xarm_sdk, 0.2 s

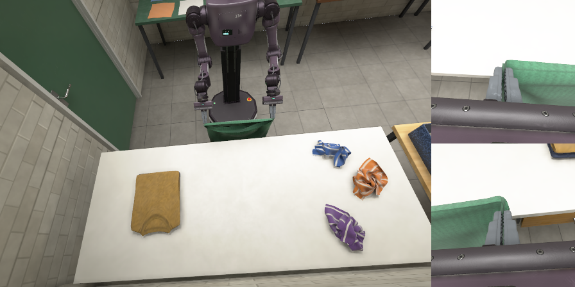R 613 -216 963, 74 -1 -67, -2 -100 0, 2. L 620 198 963, 74 -1 -67, -1 -100 0, 4. Base. Camera 1309 -94 2014, -45 -5 -89, 5 100 -9
right.set_servo_cartesian([613.4, -215.8, 963.3, -179.9, -48.1, -1.1])
right.set_gripper_position(17)
left.set_servo_cartesian([619.8, 198.0, 962.6, 179.7, -47.9, -0.5])
left.set_gripper_position(30)
base.move(0.0, 0.0, 0.0)

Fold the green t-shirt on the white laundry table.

right.set_servo_cartesian([613.4, -216.9, 962.9, -179.9, -48.0, -1.1])
right.set_gripper_position(0)
left.set_servo_cartesian([619.9, 197.3, 962.7, 179.9, -47.9, -0.6])
left.set_gripper_position(17)
base.move(24.7, -0.2, 0.0)
